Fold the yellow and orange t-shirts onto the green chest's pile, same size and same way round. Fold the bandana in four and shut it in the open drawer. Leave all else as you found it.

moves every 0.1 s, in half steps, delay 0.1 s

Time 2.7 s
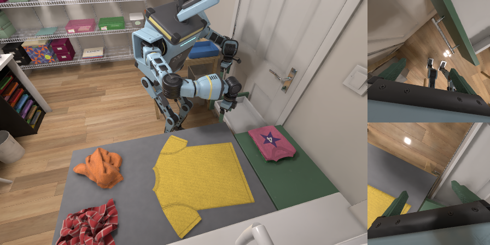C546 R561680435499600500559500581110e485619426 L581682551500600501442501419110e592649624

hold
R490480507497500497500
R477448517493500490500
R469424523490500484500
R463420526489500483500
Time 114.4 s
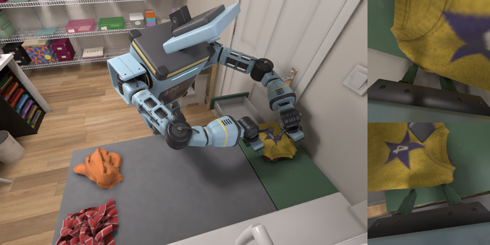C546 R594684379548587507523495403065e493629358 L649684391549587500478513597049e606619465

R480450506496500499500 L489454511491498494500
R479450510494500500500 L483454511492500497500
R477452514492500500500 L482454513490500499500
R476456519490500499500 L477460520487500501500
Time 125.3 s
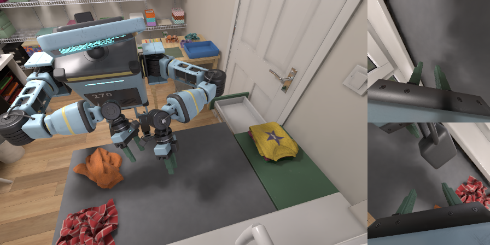C546 R451655350536586462474471408065e357608349 L490655334523586455526539588030e533605412

hold
hold
hold
R484500501499488504500 L492502509501492504500
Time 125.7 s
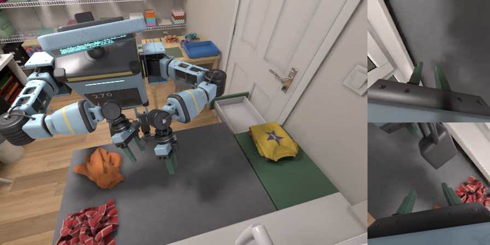C546 R451655350536586462474471408065e358608349 L490655334523586455526539588030e533605412

R470500504497474508500 L485504516503484508503
R463500503499470510500 L479504518503480508500
R463500503499470510497 L479504518503480508500
R465500504499470510497 L480504517504482510500
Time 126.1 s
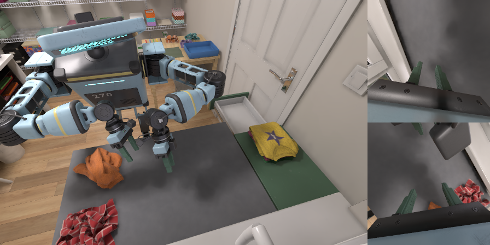C546 R444655351537587469495468405064e349607348 L486656337523588460511539591033e532606410

R465500504499468510500 L480504517504480510500
R465500504499468510500 L479504518504480510500
R463500503497470511500 L479504518504482510503
R463500503497470511500 L480504517503482508500
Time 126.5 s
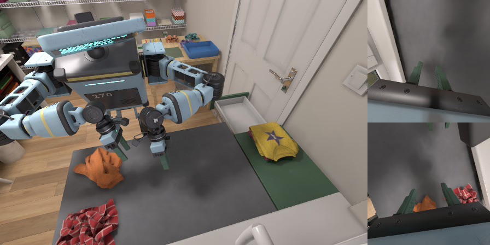C546 R438655351537590476517468407062e343606348 L482657341522591465497537593034e530606408

R463502506499470510500 L482504518503480508500
R462502504499470510500 L479504518504480510500
R463500503497470511497 L479504518504480510500
R463500503497470511500 L479506518504480510500
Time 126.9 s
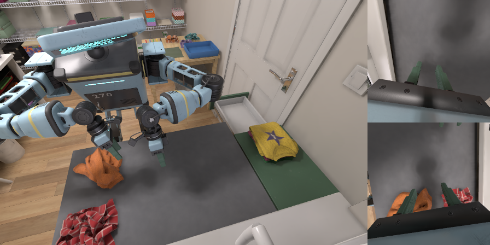C546 R430655352535592482539468414062e335605348 L478657344521593470481534592036e529607406

R463500503499470510500 L480506517504480510503
R463500503499470510500e467492504 L480504517503482508500
R462502504499470510500e470488504 L479504518503482508500e494498494
R462502504497470511500 L479504518504480510500
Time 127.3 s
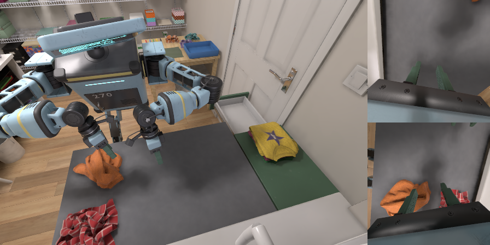C546 R422655353532594489560471426059e328604349 L474659348518595475466530589039e528609405

R463500503497470511500 L480502517503480511503
R463500503499470510497 L479504518504482510500
R463500503499470510500 L479504518503482508500
R460500503497470511500 L479504518503480508500
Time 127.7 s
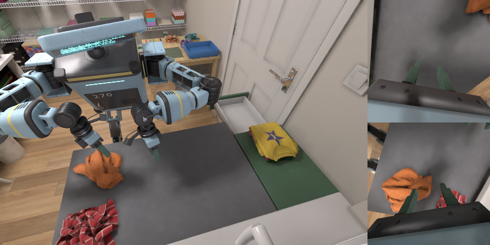C546 R414655354527596494577475442056e323603350 L469659352514597480451525584042e527609404

R460500503497470511500 L480504517504480510500
R462500502499470510500 L480504517504480510500
R462500502499470510500 L479504518504480510503
R462500502497470511497 L477504517503482508500
